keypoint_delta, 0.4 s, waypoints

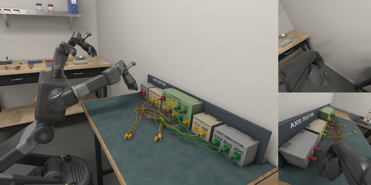R -17 470 1303, 33 93 15, 41 0 -91, 14, tips 17 27 107, 17 67 107, 6 44 74, -10 40 66, -22 40 59. L -374 261 1558, 48 88 -6, -12 0 -99, 14, tips 17 -27 107, 18 -67 108, 6 -44 74, -10 -40 66, -22 -39 59. Base. Camera 531, 1 35 94, 100 -2 0

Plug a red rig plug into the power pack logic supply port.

R532526514501499494496499508t501506498i501494499m500500498r500500498l500500499 L500500500500500504499500495t500500500i500500500m500500500r500500500l500500500 B500500500
